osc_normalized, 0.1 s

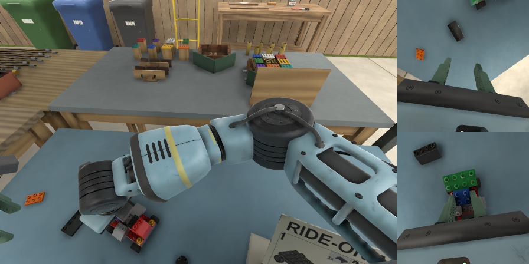R 393 184 824, 18 24 -95, 82 -58 1, 31. L 357 359 921, 1 0 -100, -95 -30 -1, 50. Base. Head -7 46. Camera 199 -10 1298, 69 -8 -72, -12 -99 0

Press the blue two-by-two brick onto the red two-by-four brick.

[0.003, 0.000, -0.002, 0.000, 0.000, 0.000, 0.99, 0.000, 0.000, 0.000, 0.000, 0.000, 0.000, 0.10, 0.000, 0.000, 0.000, 0.000, 0.000]
